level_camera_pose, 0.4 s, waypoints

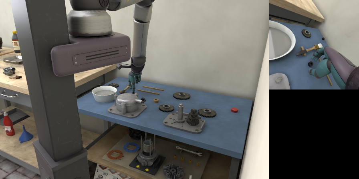R -19 522 1286, 0 100 0, -18 0 98, 34, tips 15 22 124, 23 71 125, 6 71 126, -10 40 66, -22 39 60. Base. Camera 572, -1 38 92, 100 1 0
R495631572500600500482500598034t500500500i500500500m500500500r500500500l500500500 B500500500

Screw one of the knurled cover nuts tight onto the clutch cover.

R497637574500600500482500598034r500500499l500500499
